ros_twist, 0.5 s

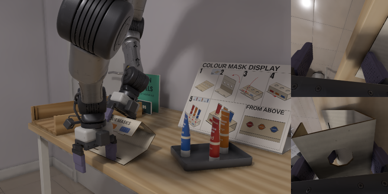R 190 -147 71, 42 35 -84, -64 -53 -55, 93. L 243 0 13, -3 -2 -100, -77 -64 4, 94. Base. Camera 184 754 322, -11 -98 -17, -99 11 0

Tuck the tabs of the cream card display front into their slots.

right_twist: {linear: {x: 0.001, y: 0.001, z: 0.000}, angular: {x: 0.00, y: 0.00, z: 0.00}}
right_gripper: {position: 0.088}
left_twist: {linear: {x: 0.000, y: 0.000, z: 0.000}, angular: {x: 0.00, y: 0.00, z: 0.00}}
left_gripper: {position: 0.094}
cmd_vel: {linear: {x: 0.000, y: 0.000}, angular: {z: 0.000}}
